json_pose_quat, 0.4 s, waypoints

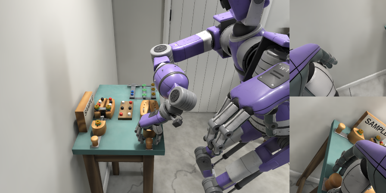R 427 151 37, 0 0 -100, 97 -25 1, 36, tips 14 20 124, 24 72 126, 6 71 125, -10 42 60. L 269 441 332, 0 0 -100, -98 -18 0, 96, tips 15 12 123, 21 -106 124, 4 -106 125, -13 -107 122. Base. Camera 438 709 573, 1 -85 -52, -100 -1 0
{"right": {"position": [0.427, 0.151, 0.037], "rotation": [0.003, 0.792, 0.610, 0.001], "gripper": 0.036, "thumb": [0.014, 0.020, 0.124], "index": [0.024, 0.072, 0.126], "middle": [0.006, 0.071, 0.125], "ring": [-0.010, 0.042, 0.060]}, "left": {"position": [0.269, 0.441, 0.332], "rotation": [0.001, 0.767, -0.642, -0.002], "gripper": 0.096, "thumb": [0.015, 0.012, 0.123], "index": [0.021, -0.106, 0.124], "middle": [0.004, -0.106, 0.125], "ring": [-0.013, -0.107, 0.122]}, "base": [0.000, 0.000, 0.000]}

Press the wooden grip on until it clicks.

{"right": {"position": [0.428, 0.150, 0.049], "rotation": [0.000, 0.794, 0.608, -0.001], "thumb": [0.015, 0.022, 0.124], "middle": [0.006, 0.072, 0.125], "ring": [-0.010, 0.041, 0.065]}, "left": {"position": [0.270, 0.440, 0.332], "rotation": [0.002, 0.764, -0.645, 0.000]}}
